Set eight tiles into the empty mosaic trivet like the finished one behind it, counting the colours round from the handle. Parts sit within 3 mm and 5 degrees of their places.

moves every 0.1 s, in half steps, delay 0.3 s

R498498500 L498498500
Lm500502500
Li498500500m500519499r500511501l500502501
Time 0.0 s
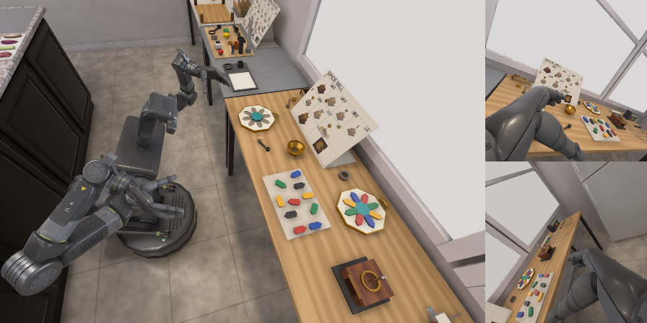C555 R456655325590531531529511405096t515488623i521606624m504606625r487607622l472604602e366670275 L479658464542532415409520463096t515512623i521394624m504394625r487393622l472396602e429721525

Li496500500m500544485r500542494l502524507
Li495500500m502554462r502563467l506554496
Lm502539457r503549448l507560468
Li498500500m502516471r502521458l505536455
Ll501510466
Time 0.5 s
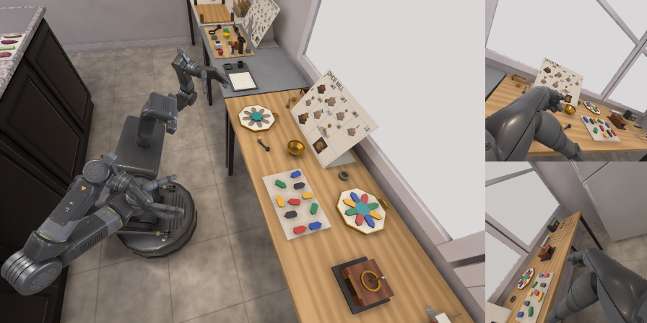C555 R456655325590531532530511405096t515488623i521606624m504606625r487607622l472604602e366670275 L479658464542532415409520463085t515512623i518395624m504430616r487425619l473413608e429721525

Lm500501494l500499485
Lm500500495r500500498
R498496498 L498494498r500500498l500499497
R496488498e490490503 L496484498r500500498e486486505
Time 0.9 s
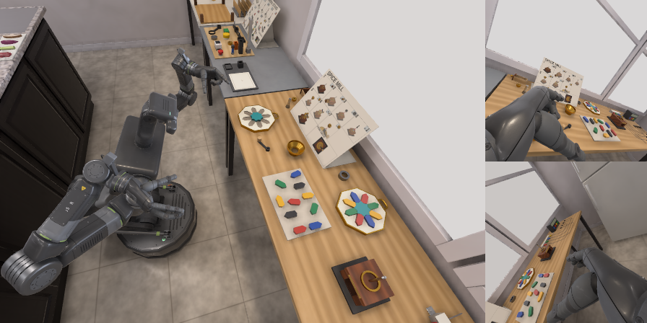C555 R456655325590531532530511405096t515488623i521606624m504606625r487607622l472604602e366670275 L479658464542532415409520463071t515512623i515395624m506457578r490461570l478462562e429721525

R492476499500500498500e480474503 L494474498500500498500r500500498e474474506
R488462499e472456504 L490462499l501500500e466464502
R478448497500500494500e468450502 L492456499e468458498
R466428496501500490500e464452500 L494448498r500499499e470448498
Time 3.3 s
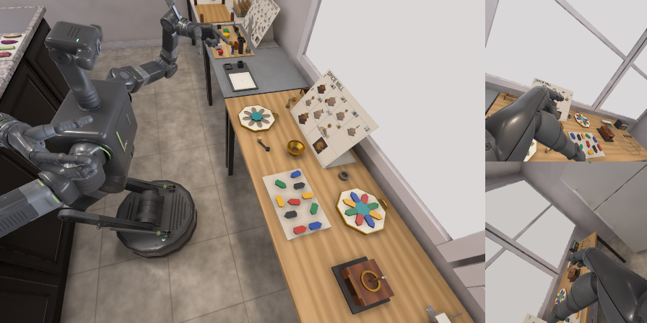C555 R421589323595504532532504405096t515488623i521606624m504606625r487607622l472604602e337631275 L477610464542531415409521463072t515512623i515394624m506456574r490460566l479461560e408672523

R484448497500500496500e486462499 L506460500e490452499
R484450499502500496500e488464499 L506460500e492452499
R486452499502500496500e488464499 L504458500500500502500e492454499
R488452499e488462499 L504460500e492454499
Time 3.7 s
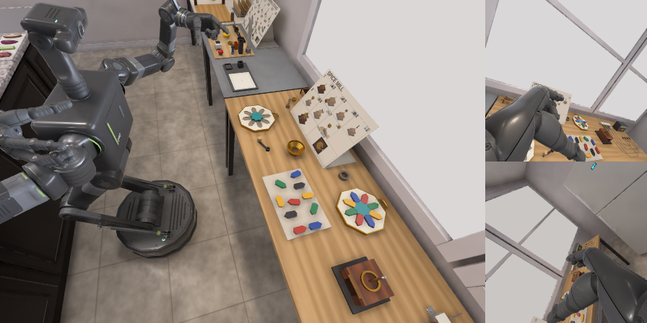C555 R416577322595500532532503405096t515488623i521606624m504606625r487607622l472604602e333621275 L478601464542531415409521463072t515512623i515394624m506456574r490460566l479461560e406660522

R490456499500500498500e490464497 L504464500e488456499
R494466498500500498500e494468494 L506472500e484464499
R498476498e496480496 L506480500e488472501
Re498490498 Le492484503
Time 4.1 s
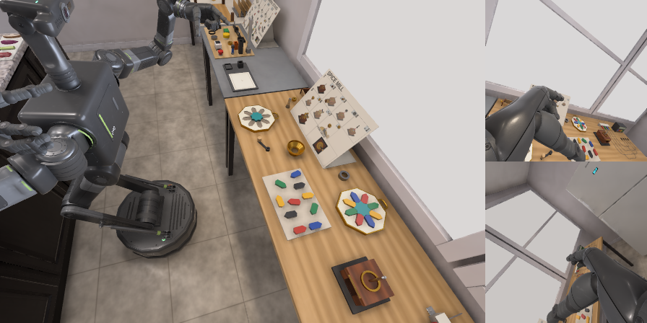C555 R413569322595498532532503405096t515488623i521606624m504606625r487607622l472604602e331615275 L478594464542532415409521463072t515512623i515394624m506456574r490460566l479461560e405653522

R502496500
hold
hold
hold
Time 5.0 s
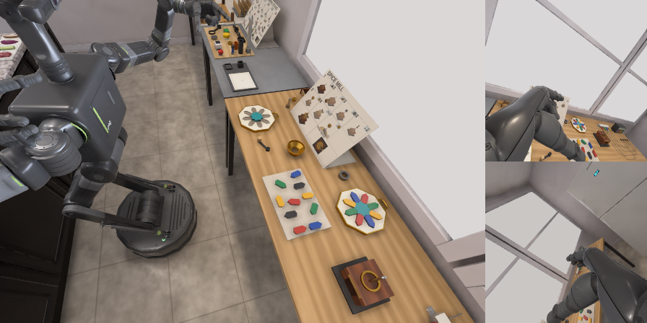C555 R412565322595497532532502405096t515488623i521606624m504606625r487607622l472604602e330610274 L479591464542532415409521463072t515512623i515394624m506456574r490460566l479461560e403648522

B519473513
B524466516
B529460518
B533455521
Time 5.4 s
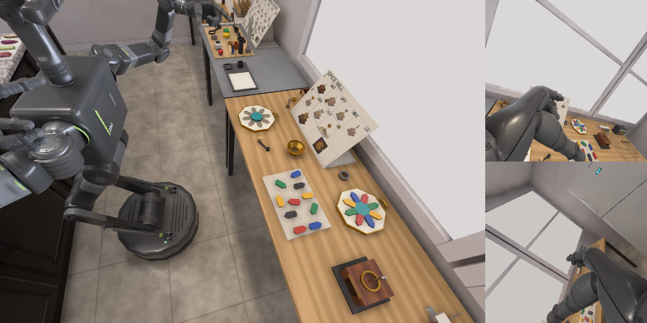C555 R419565317594497534534502406096t515488623i521606624m504606625r487607622l472604602e339610266 L482591461544531416410521461072t515512623i515394624m506456574r490460566l479461560e406648516

B535451523
B538448525
B541445526
B542443527
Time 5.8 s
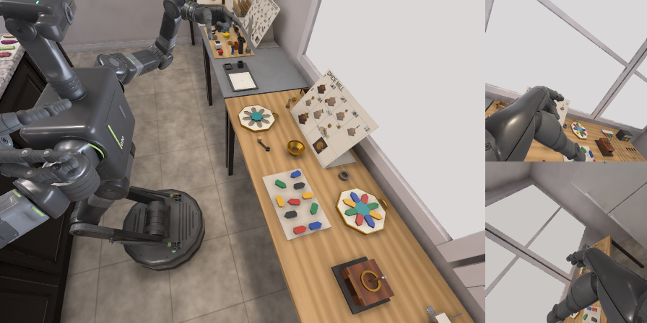C555 R435565304592497539539502408096t515488623i521606624m504606625r487607622l472604602e354610253 L491591451548532418412521457072t515512623i515394624m506456574r490460566l479461560e411648505

B543441527
L504498498 B543442527
B543442527
B541445526
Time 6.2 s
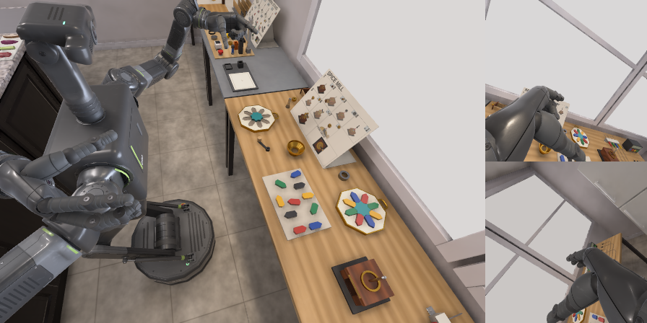C555 R461565288589497546546502411096t515488623i521606624m504606625r487607622l472604602e383610231 L505591438554532422416521450072t515512623i515394624m506456574r490460566l479461560e420648486

B539447525
B536451523
B532455521
B528461519
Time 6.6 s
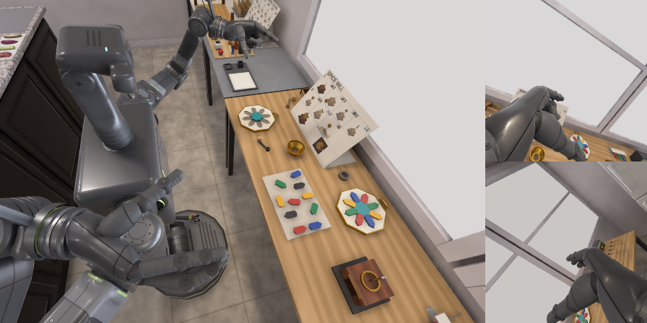C555 R492565270585497553553502415096t515488623i521606624m504606625r487607622l472604602e423610205 L523591424561532427420521443072t515512623i515394624m506456574r490460566l479461560e435648463

B524466516
B519474512
B514480509
B509488506
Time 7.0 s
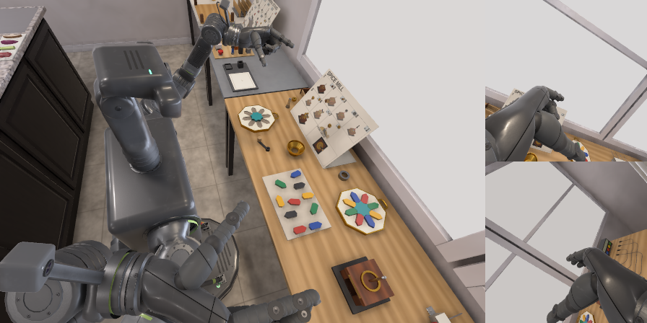C555 R512565261581497558558502419096t515488623i521606624m504606625r487607622l472604602e447610192 L535591416565532431424521439072t515512623i515394624m506456574r490460566l479461560e445648450

hold
hold
hold
hold
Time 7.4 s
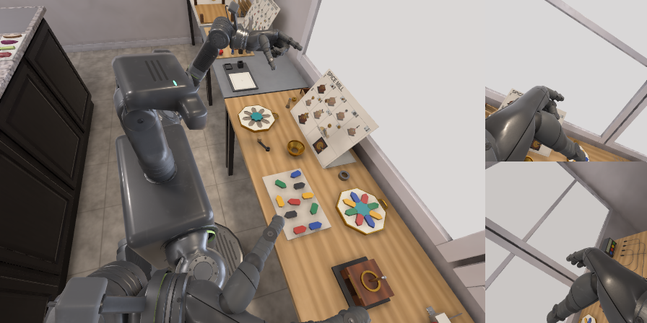C555 R519565258580497559559502420096t515488623i521606624m504606625r487607622l472604602e455610188 L539591413566532432425521437072t515512623i515394624m506456574r490460566l479461560e448648446

hold
hold
hold
hold
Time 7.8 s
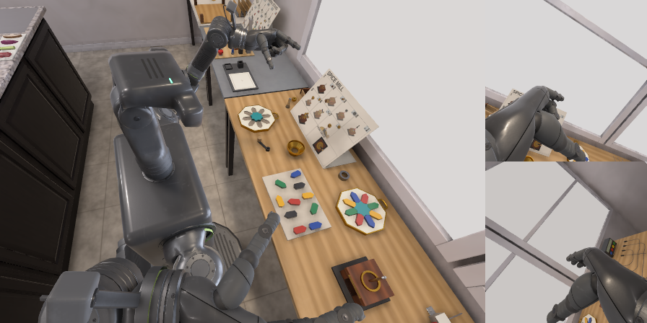C555 R518564259580497559559502420096t515488623i521606624m504606625r487607622l472604602e455610188 L538591414566531432425521437072t515512623i515394624m506456574r490460566l479461560e448648446

hold
hold
L510506501
L524520502504500504500
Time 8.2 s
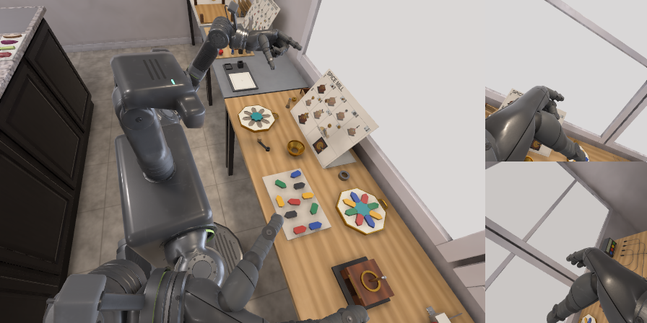C555 R519565259580497559559502420096t515488623i521606624m504606625r487607622l472604602e455610188 L538591414566532432425521437072t515512623i515394624m506456574r490460566l479461560e448648446

L544542503509500507500e529516490
L566566500513500513500e543528485
L588594494519502517500e557536478
L603618481525506520500e568540469
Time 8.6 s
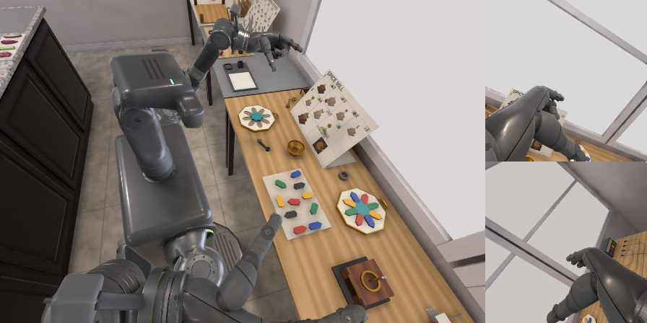C555 R518565259580497559559502420096t515488623i521606624m504606625r487607622l472604602e455610188 L541593414565534432425521438072t515512623i515394624m506456574r490460566l479461560e449648446

L612640463534510526500e578544461
L614658438542514529500e585544450
L613672414550518531500e590544440
L603680389558526530500e593546428
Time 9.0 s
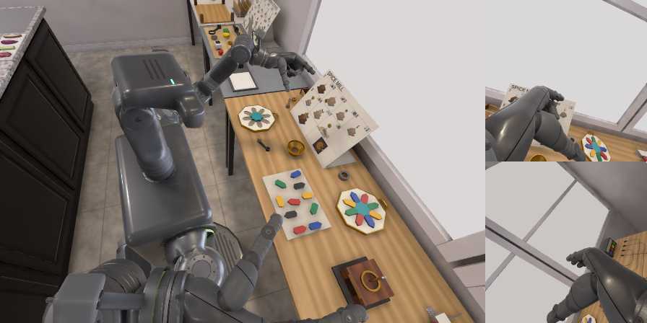C555 R519565259580497559559502420096t515488623i521606624m504606625r487607622l472604602e455610188 L558614412558551436420520443072t515512623i515394624m506456574r490460566l479461560e460655442

L589682368566532530500e595542416
L570672353572538525500e590534408
L552654348576544521500e584526402
L534632349577546517500e576520401
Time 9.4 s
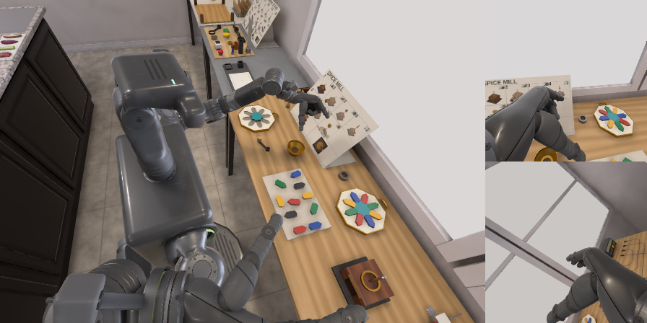C555 R519565259581497559559502420096t515488623i521606624m504606625r487607622l472604602e455610188 L578649395536580453409519463072t515512623i515394624m506456574r490460566l479461560e477664430

L520610354577546513500e570514399
L509588367573544509500e558510404
L502564386566542504500e546504411
L500544404556538500500e535502424
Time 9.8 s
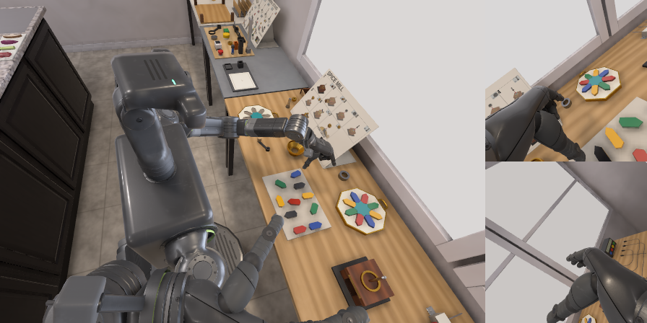C555 R519565258581497559559502419096t515488623i521606624m504606625r487607622l472604602e455610188 L587680367515599493401515501072t515512623i515394624m506456574r490460566l479461560e494670411

L497528424546530499500e526498438
L496518444536522498500e519498453
L498508464524516496500e512498467
L499504484
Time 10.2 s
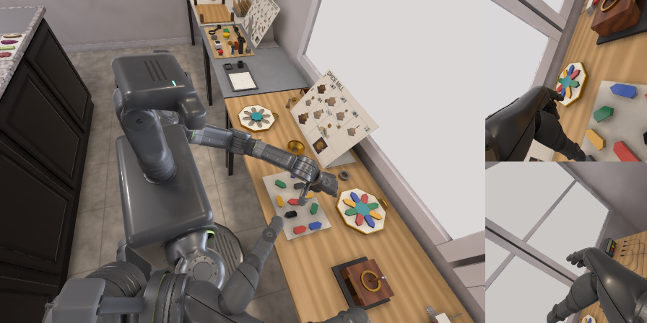C555 R519565258581497559559502420096t515488623i521606624m504606625r487607622l472604602e455610188 L587692344516592535406503535072t515512623i515394624m506456574r490460566l479461560e505671391

L500500498502502500500
hold
L502500502
hold
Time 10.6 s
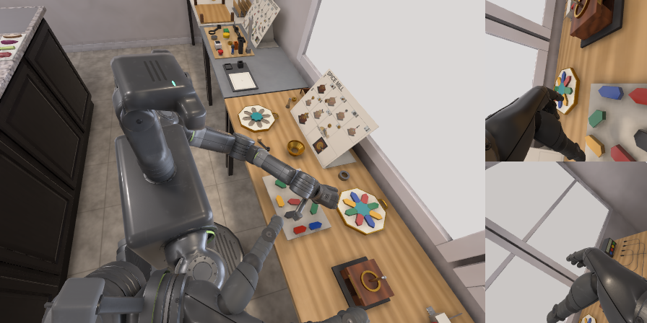C555 R519565258580497559559502420096t515488623i521606624m504606625r487607622l472604602e455610188 L587693339520587544409500542072t515512623i515394624m506456574r490460566l479461560e507671387

Lt500497501i500502501
L500510502t500492502i500508502
L500522502t500489501i500512501
L502546502t500488500i500511500
L504560500500502500500t500490500i500507499
L504556500t500490500i500508500
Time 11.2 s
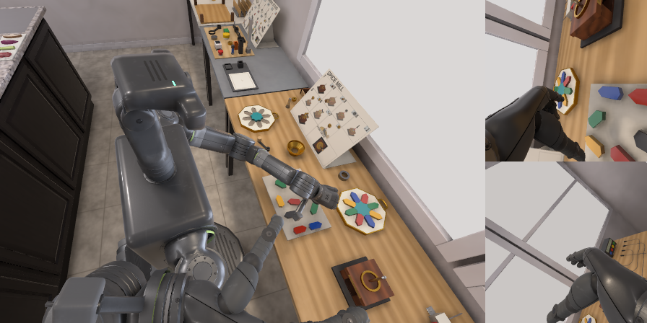C555 R519565258580497559559502420096t515488623i521606624m504606625r487607622l472604602e455610188 L587695339520587544409500542062t515507625i515402626m506456574r490460566l479461560e506671386

L502538500t500488500i500512500
Lt500489500i500511500
L500506502t500498500i500501500
Lt501488498i501511498m500500498r500500498l500500498
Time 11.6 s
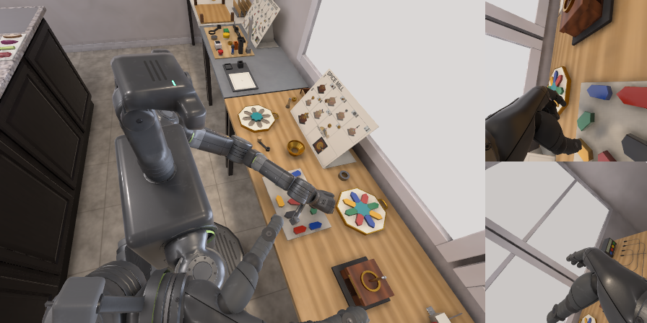C555 R519565258580497559559502420096t515488623i521606624m504606625r487607622l472604602e455610188 L588704339521587544409500542045t515494625i515412626m506456574r490460566l479461560e504674386

Lt500499500i500504500m501500500r500500499l500501500
Lt499498500m500500501l500500501
Lm500500501r500500501l500500501
hold
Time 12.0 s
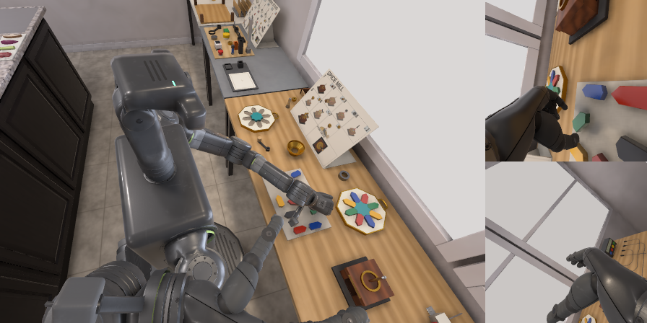C555 R519565258580497559559502420096t515488623i521606624m504606625r487607622l472604602e455610188 L588706338521587544409500542030t515484624i516422625m506456574r490460566l479461559e503675385

L502500504
L502498506
hold
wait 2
L502502502
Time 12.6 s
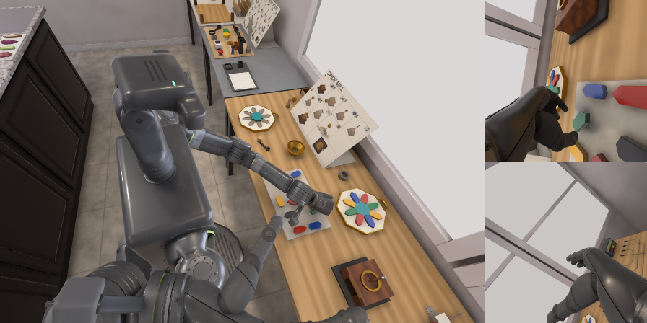C555 R519565258580497559559502420096t515488623i521606624m504606625r487607622l472604602e455610188 L588706339521587544409500542026t515482624i515425626m506456574r490460566l479461560e503675386

L502504502
L502508502
L502510502
L502512502
L502512502
